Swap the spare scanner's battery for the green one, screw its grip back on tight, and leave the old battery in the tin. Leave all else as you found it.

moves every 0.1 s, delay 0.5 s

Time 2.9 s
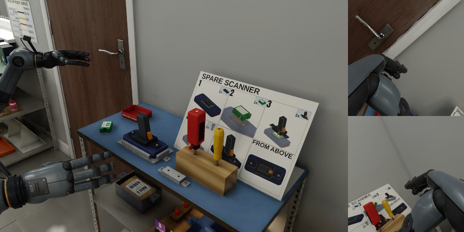C528 R449597382554525580582462456096t517487622i529606624m506607625r482607621e326638350 L402583537592510463464492407096t517513622i529394624m506393625r482393621e293647526

hold
R500498500 L500498500
R500494500e500494500 L500494500e500494500
R500489500e500488501 L500489500e499488499
R500484500e499483502 L500483500e499483499
R500479500e500479500 L500479500e501479501
R500474500e501476496 L500474500e503477503
R500473500e501476495 L500474500e503477504
R500476500e501478498 L500477500e501478502
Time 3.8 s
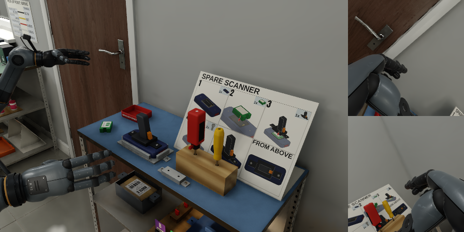C528 R449595383554525580582462456096t517487622i529606624m506607625r482607621e326637350 L402582537592510463464492407096t517513622i529394624m506393625r482393621e293646527

R500479500e500480501 L500479500e500479500
R500479500e500480501 L500479500e500479499
R500479500e500479500 L500479500e500479500
R500480500e499479501 L500480500e499480499
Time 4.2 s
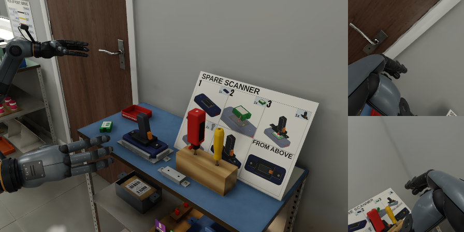C528 R449585382554525580582463456096t517487622i529606624m506607625r482607621e326628349 L402571537592510463464492407096t517513622i529394624m506393625r482393621e294638527

R500480500e499479501 L499480500e499480499
R500479500e500479500 L499479500e499479500
R500479500e500479500 L500479500e500479501
R500479500e500479500 L500479500e500479500
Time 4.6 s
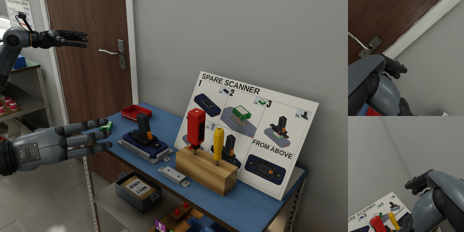C528 R449575382554525580582463456096t517487622i529606624m506607625r482607621e326619349 L402562537592510463464492407096t517513622i529394624m506393625r482393621e294628528

R500480500e500480501 L500480500e500480499
R500479500e500480501 L500480500e500480500
R500479500e500480500 L500480500e500479500
R500480500e499479500 L500479500e500479500
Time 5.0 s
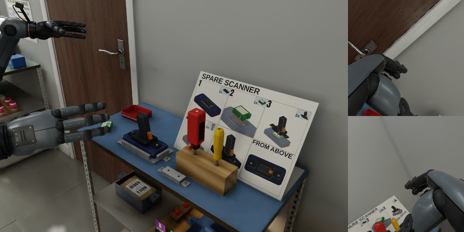C528 R449566382554525580582463456096t517487622i529606624m506607625r482607621e326609349 L402553537592510463464492407096t517513622i529394624m506393625r482393621e294619527

R500480500e499479501 L500479500e500479500
R500481500e499480503 L500481500e498480498
R500485500e498483506 L500486500e495482495
R500491500e498489504 L500492500e497489496
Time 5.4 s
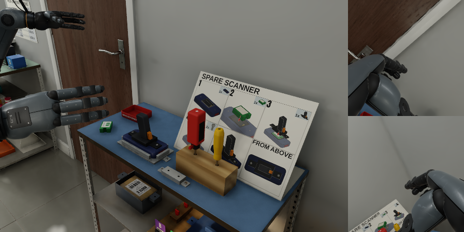C528 R449557382554525580582463456096t517487622i529606624m506607625r482607621e326601349 L402544537592510463464492407096t517513622i529394624m506393625r482393621e294610527

hold
L500499500
hold
hold
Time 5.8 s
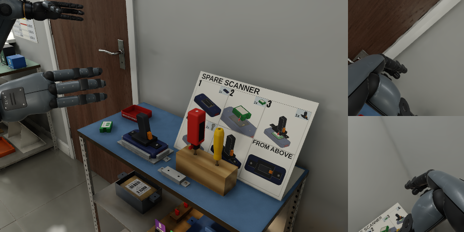C528 R449549382554525580582463456096t517487622i529606624m506607625r482607621e326592349 L402536537592510463464492407096t517513622i529394624m506393625r482393621e294601527

hold
B501500498
B508500486
B517500468
